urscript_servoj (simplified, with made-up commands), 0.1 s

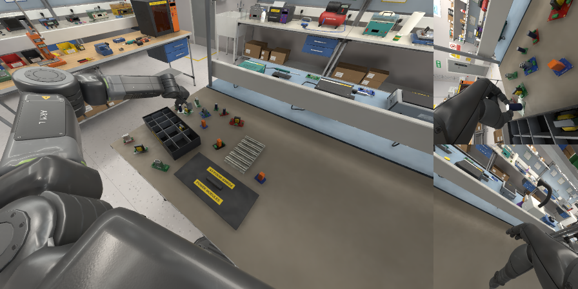R joints 138 84 -108 121 -104 95 -120, 381 -418 1174, 0 0 -100, 88 -48 0, 96, tips 15 -12 123, 21 106 124, 4 106 125, -13 107 122, -28 104 102. L joints 103 59 -121 83 51 -45 30, 591 474 973, 9 49 -87, -99 15 -2, 4, tips 15 -33 124, 16 -60 125, 7 -44 67, -10 -40 59, -21 -40 54. Torso joints 333. Base. Head 23 49. Camera 70 30 1421, 59 26 -76, 40 -92 -1
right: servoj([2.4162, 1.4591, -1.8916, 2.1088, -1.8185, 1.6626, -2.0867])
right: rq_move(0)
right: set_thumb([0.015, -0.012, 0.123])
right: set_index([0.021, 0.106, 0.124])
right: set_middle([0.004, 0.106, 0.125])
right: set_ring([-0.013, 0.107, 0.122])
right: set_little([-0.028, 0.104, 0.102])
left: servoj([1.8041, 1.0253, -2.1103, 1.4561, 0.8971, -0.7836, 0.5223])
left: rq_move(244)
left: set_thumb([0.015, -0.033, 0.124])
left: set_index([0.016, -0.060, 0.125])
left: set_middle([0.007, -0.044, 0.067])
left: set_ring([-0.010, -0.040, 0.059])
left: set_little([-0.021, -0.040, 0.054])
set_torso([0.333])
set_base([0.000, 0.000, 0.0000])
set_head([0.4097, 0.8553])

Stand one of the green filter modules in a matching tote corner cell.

right: servoj([2.4171, 1.4583, -1.8909, 2.1081, -1.8183, 1.6632, -2.0873])
left: servoj([1.8059, 1.1196, -2.0950, 1.4817, 0.8311, -0.9098, 0.6441])
left: rq_move(255)
left: set_thumb([0.017, -0.046, 0.119])
left: set_index([0.018, -0.046, 0.120])
left: set_middle([0.007, -0.044, 0.064])
left: set_ring([-0.010, -0.041, 0.057])
left: set_little([-0.021, -0.041, 0.052])
set_head([0.4089, 0.8542])
